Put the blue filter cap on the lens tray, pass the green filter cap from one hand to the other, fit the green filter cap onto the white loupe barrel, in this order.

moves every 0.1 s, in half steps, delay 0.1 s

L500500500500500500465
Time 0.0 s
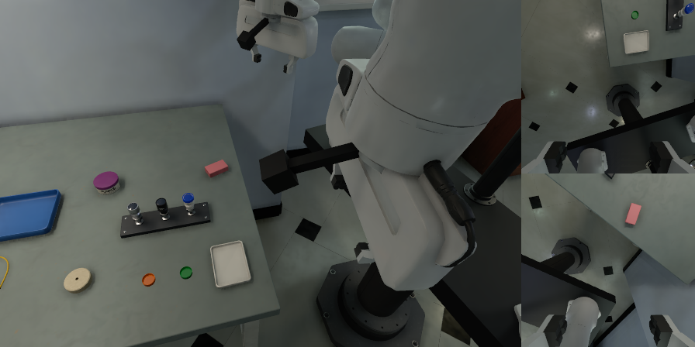C545 R509578419498600493423503563080e596518507 L528565300492600506489493599080e651501295

L495504505
L488508512498500502500
L474520526499500506500
L460528539498498511500
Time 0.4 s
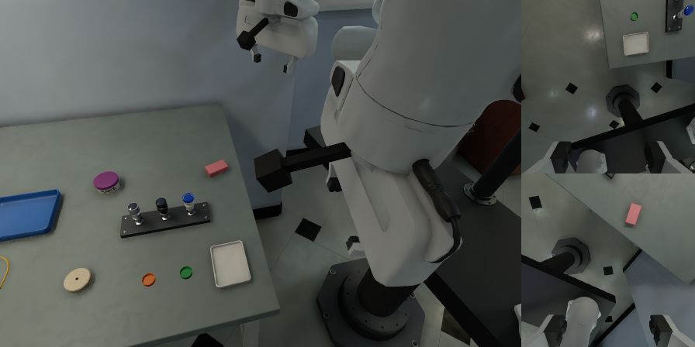C545 R509578419498600493423503563080e596518507 L526567302491599505489494599059e650501295

L445540551496498513500
L434546559496498515500
L431550564497498517500
L429550566495496517500
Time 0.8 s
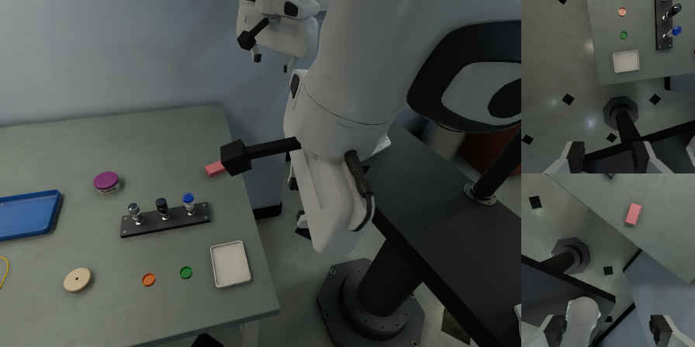C545 R509578419498600493423503563080e596518507 L513575313482598503488495599045e641503296

L432548568495496517500
L429548566497498519500
L429550564497498519500
L429550564497498519500
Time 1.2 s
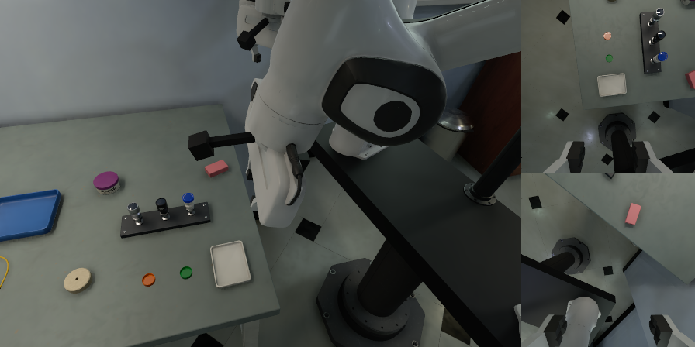C545 R509578419498600493423503563080e596518507 L498586327471596499486497599045e627508299

L429550566495498519500
L431548566495498517500
L429548566497498517500
L429548566497498519500
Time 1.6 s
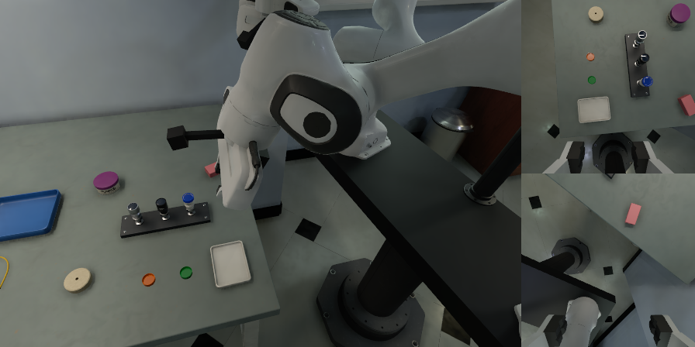C545 R509578419498600493423503563080e596518507 L483596342460591495484498599045e612517304

L431550564495498519500
L431550566495498519500
L436552559497498519500
L443556548497498517500e461574547
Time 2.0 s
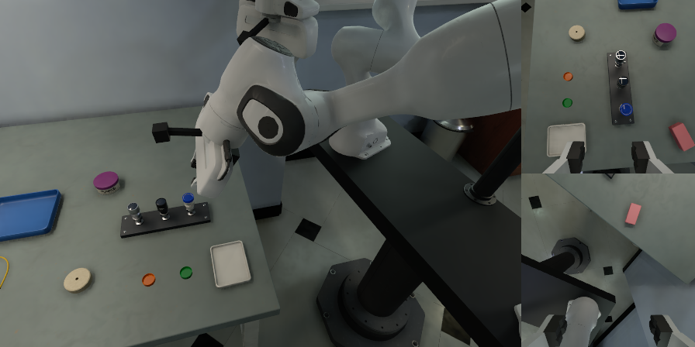C545 R509578419498600493423503563080e596518507 L469607356449586491482499598045e599531313

L457554533496498515500
L471552521496500513500
L483540505498500511500
L490530500499500508500
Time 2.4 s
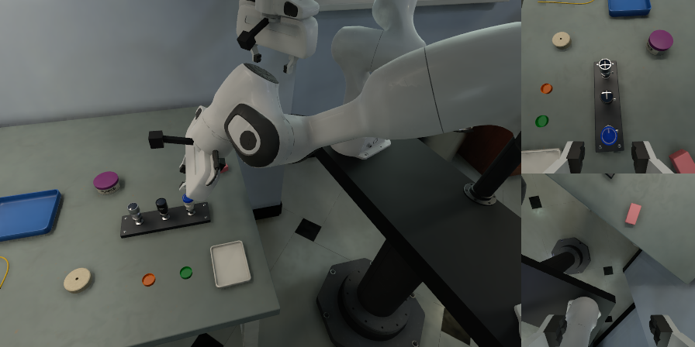C545 R509578419498600493423503563080e596518507 L461619362442581489481500598045e592545321

L494516499
hold
hold
hold
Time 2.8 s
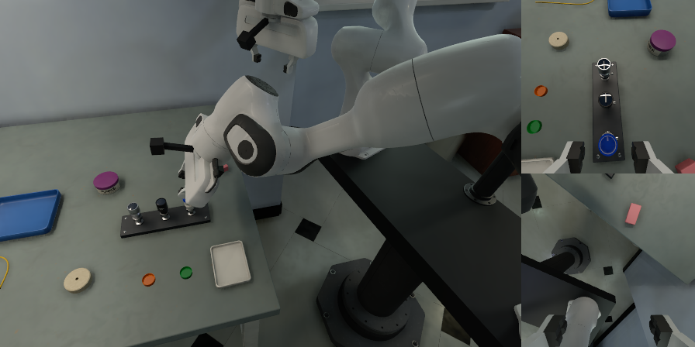C545 R509578419498600493423503563080e596518507 L460622362440579489481500598045e591548322

L500506500
L502514500
L502526500
L502530500
L502534500
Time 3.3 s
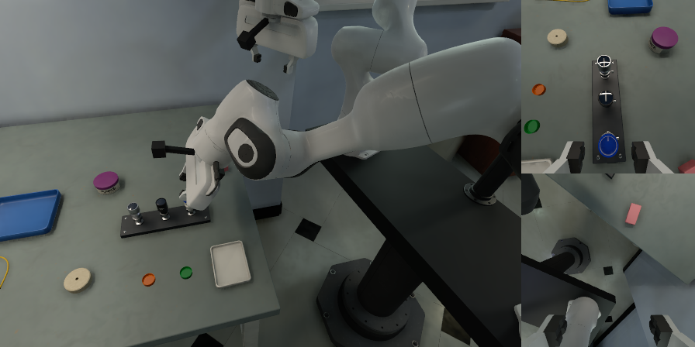C545 R509578419498600493423503563080e596518507 L460624362440579489481500598045e590549322

L502530500
L500520500
L498510500
L500506502
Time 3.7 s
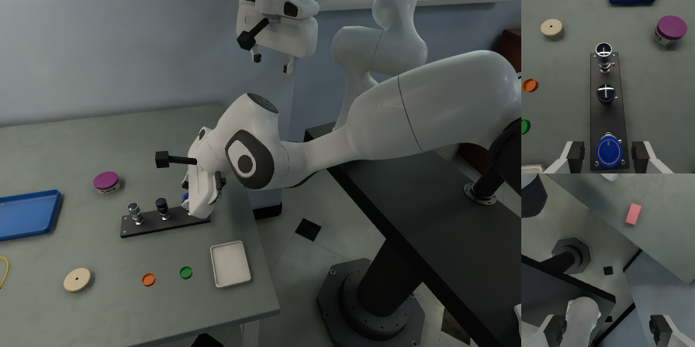C545 R509578419498600493423503563080e596518507 L460631362440579489481500598045e589552323

hold
hold
L500498498500500500460
L500500498500500500460
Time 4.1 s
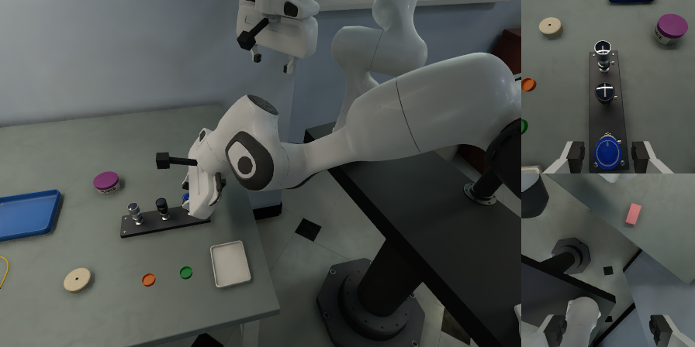C545 R509578419498600493423503563080e596518507 L460631362440579489481500598045e589552323

L500500500500500500460
hold
hold
L500500500500500500474
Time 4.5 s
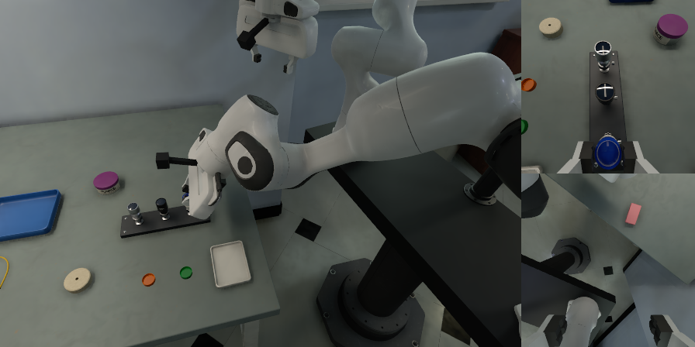C545 R509578419498600493423503563080e596518507 L460631362440579489481500598025e589552323

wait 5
L500496500
L500492500
L500482500
L502476498
L510476486
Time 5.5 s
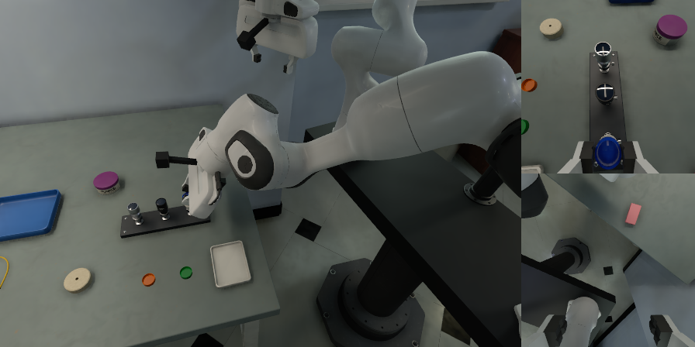C545 R509578419498600493423503563080e596518507 L460630362440579489481500598025e589552323

L522486472
L539492449500504500500
L554500433
L560514420500504498500
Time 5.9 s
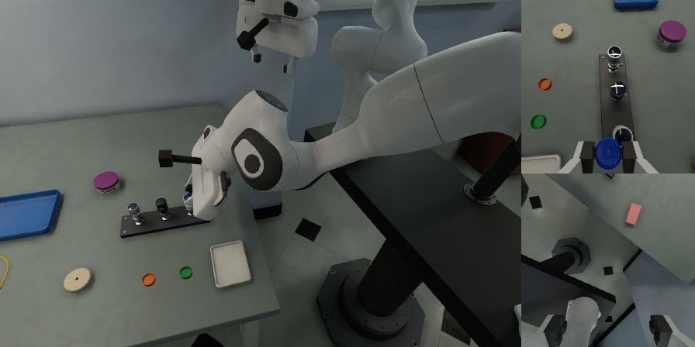C545 R509578419498600493423503563080e596518507 L465626356439579490482499598025e593543320

R500500500 L562526421
L560542422500502498500
L557550428500502498500e511488508
L545556442498502498500
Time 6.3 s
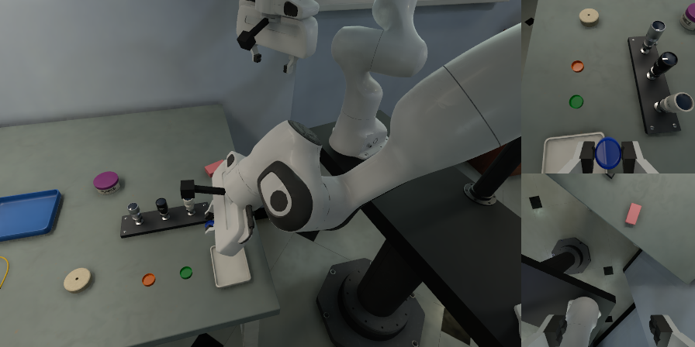C545 R509578419498600493423503563080e596518507 L478631339439579491485499599025e598533317

L532552458
L517542477498500498500
L507528491
L502514500
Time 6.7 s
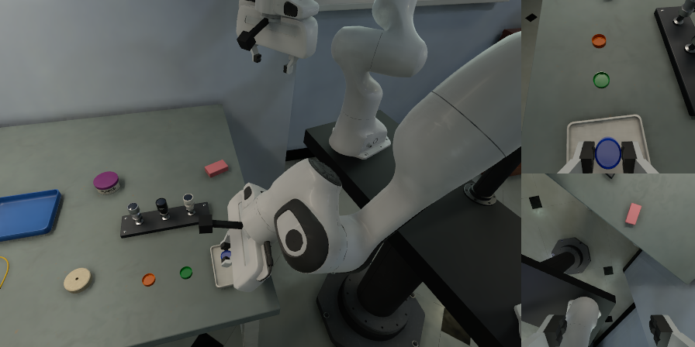C545 R509578419498600493423503563080e596518507 L485641329439579491486500599025e598535321

hold
hold
hold
L502504500
L502508502
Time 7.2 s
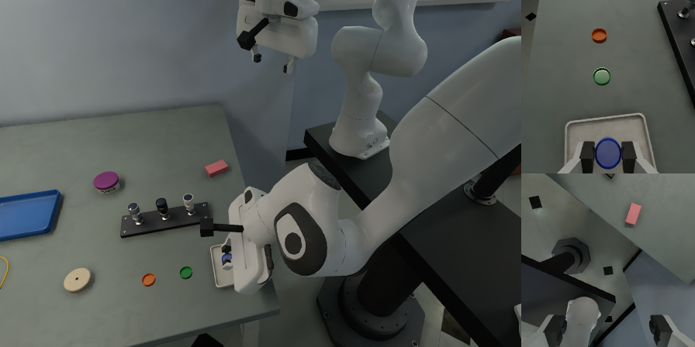C545 R509578419498600493423503563080e596518507 L486643329439579491486500599025e598536322

L502516502
L502518502
L500514500
L500510500500500500510
